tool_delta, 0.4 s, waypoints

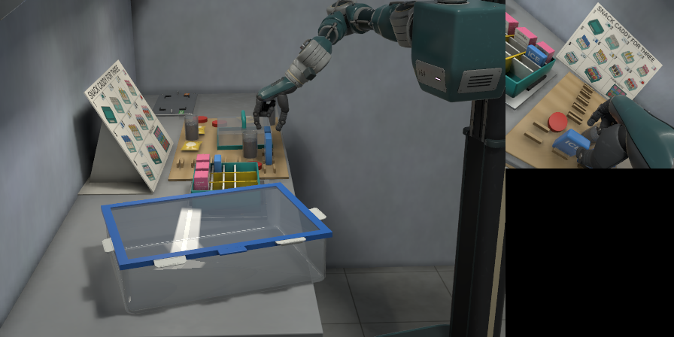R 35 528 1859, -10 99 -1, -99 -10 -2, 23, tips 15 20 124, 15 74 126, 7 43 74, -10 40 66, -21 39 60. Base. Camera 644, -1 33 94, 100 2 0

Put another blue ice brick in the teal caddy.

R500499515500500500493t500505500i500494500m500500500r500500500l500500500 B500500500
